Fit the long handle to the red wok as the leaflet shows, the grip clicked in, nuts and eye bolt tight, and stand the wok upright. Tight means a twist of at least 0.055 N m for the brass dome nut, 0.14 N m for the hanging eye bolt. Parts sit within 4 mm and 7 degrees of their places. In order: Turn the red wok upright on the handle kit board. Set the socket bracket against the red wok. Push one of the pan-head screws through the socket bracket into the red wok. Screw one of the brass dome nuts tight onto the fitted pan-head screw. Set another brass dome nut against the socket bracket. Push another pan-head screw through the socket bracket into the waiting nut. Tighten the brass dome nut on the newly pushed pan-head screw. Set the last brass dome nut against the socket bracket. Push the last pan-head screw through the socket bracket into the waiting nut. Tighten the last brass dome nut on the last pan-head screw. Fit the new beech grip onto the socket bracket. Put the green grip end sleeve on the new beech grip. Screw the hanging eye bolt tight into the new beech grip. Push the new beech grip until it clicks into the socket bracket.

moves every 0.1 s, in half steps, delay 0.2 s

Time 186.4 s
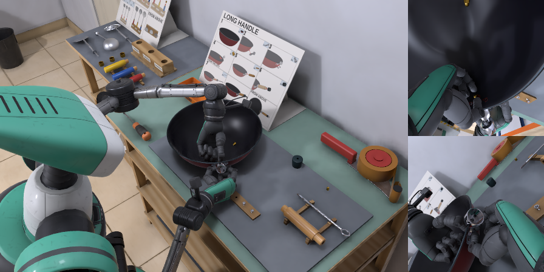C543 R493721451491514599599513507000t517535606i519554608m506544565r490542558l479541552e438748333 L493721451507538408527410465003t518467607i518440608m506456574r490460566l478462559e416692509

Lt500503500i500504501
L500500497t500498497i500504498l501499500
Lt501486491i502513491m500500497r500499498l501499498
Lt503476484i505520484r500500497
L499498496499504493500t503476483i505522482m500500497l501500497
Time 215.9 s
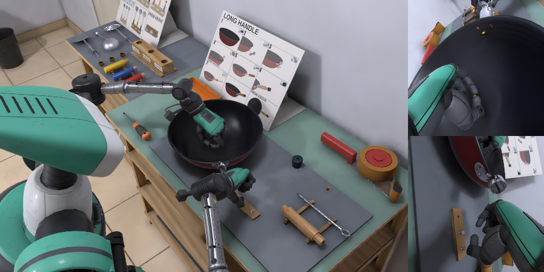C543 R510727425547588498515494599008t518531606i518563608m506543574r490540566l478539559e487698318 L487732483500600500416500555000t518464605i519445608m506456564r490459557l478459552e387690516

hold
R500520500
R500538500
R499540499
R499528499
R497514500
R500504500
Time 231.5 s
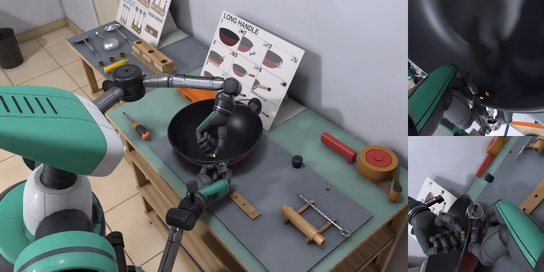C543 R490719450494503600597522505000t518535606i519554608m507544568r490541561l478540555e437748331 L489716454492534406565431470000t517464606i519445608m506455564r490458557l478459552e426679505

L497504494493506501500
L499500499497502500500
hold
Lt501497499
hold
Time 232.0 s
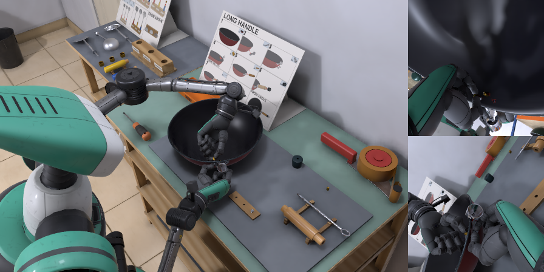C543 R490719451494503600597522505000t518535606i519554608m507544568r490541561l478540555e437748331 L489717453488528405565429471000t517464606i519445608m506455564r490458557l478459552e427680504

L500502497
hold
L500502497
L500500494
L500502494
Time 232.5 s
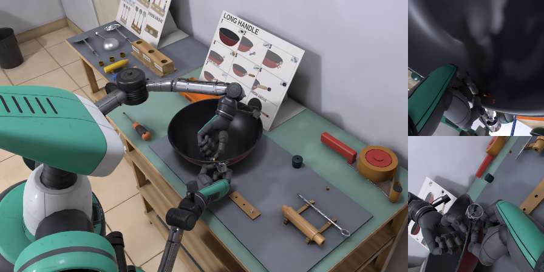C543 R490719451494503600597522505000t518535606i519554608m507544568r490541561l478540555e437748331 L489718453488528405565429471000t518464606i519445608m506455564r490458557l478459552e427680504

L499502493
R499498501 L499502493
L499500493
L500500494
R499498501
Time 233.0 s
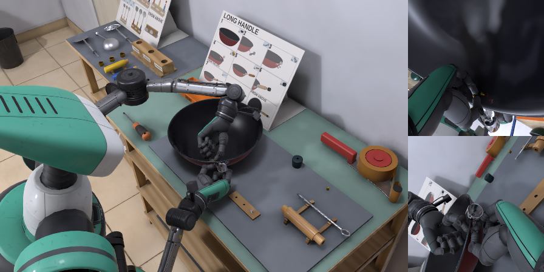C543 R490719451494503600597522505000t518535606i519554608m507544568r490541561l478540555e437748331 L489718451488528405565429471000t518464606i519446608m506456564r490458557l478459552e427681504

Lm500500501
Lt501496499
Ri501496498r500500499
Rt501503499m500500499l501500499
Rt501504499i501495497m500500498r500500498l500501499 L500500497500502497500t500496498i500505497m500500499
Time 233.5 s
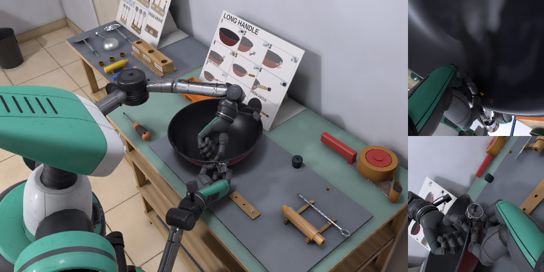C543 R490719451494503600597522505000t518535606i519554608m507544568r490541561l478540555e437748331 L489718451488528405565429471000t518464606i519446608m506456565r490458557l478459552e428681504

Rr500501498l500501498 L500500497502506482500i501506497r500499499
Rm500500498 L500498497505510462500m500500498l500500499
Rr500501499 L499498499506514442500e451486530
L499498499505520427500r500500499
L499498499502522421500
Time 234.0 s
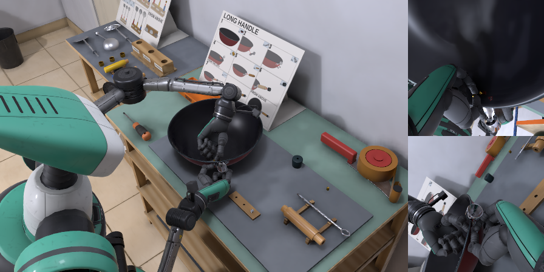C543 R490719450494503600597522505000t518535607i519553608m507544566r490542558l478541553e437748331 L489719451489532406549419466000t518463606i519446608m506456563r490457557l478459552e425680505

L499498499498522422500
R500498503 L501498499497522426500
L501498499496522435500
L499498499497514459500
hold
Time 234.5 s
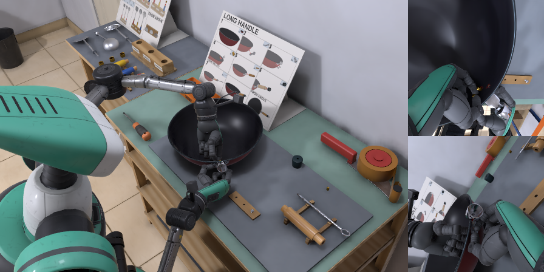C543 R490719451494503600597522505000t517535607i519553608m507544565r490543558l478541553e437748331 L490719451495538407474410465000t518463606i519446608m506456563r490457556l478459551e404681514

hold
hold
L500498497500498503500
L499498496500496508500
L500498494501490524500
L500498494502484540500e538486491
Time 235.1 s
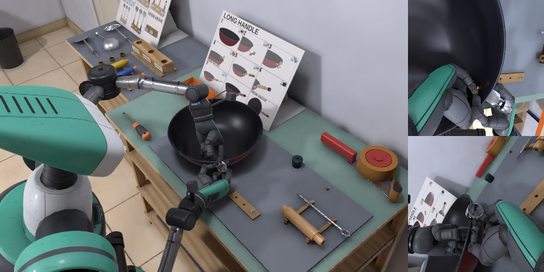C543 R490719451494503600597522505000t517535607i519553608m507544565r490543558l478541553e437748331 L490719451495537407468412466000t518463606i519446608m506456563r490457556l478459551e402682515

L500498494502476561500
L497498494503470579500
L497498494503464593500
Ri501496498m500500499r500500499 L497498494504464595500
L497498494504478562500
